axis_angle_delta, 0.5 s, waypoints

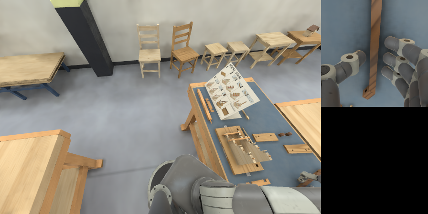R 523 -536 33, 0 -1 -100, -47 -88 1, 29, tips 0 -27 176, 30 25 178, 0 25 178, -30 25 178. Base. Camera -6 200 868, 42 33 -84, 62 -78 0

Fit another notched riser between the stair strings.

position: 0.0 0.0 1.2; rotation: 0.61 0.73 0.30 0.1; gripper: 3.0; thumb: 0.0 0.0 0.0; index: 0.0 0.0 0.0; middle: 0.0 0.0 0.0; ring: 0.0 0.0 0.0
base: 0.0 0.0 0.0
